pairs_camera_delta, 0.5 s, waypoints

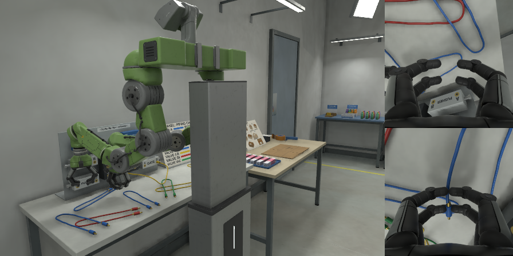R -381 315 1362, 1 99 17, -89 -7 45, 0, tips 19 -8 131, 18 8 131, -18 11 129, -18 -12 129. L -509 267 1224, 2 99 16, -93 8 -36, 26, tips 19 21 130, 18 -21 130, -18 -21 131, -18 21 131. Base. Camera 578, -2 -99 -16

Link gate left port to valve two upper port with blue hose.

R: position x=+73 y=-18 z=-57 rotation rx=-0.7 ry=-25.0 rz=-5.1 thumb thumb_x=+0 thumb_y=+20 thumb_z=-17 index index_x=+0 index_y=-31 index_z=-28 middle middle_x=+0 middle_y=-28 middle_z=-23 ring ring_x=+0 ring_y=+29 ring_z=-23 | L: position x=+7 y=+1 z=+8 rotation rx=+0.1 ry=-0.3 rz=+0.2 thumb thumb_x=+0 thumb_y=+0 thumb_z=+0 index index_x=+0 index_y=+0 index_z=+0 middle middle_x=+0 middle_y=+1 middle_z=+0 ring ring_x=+0 ring_y=+0 ring_z=+0 | base forward=+0 left=+0 turn_left=+0.0
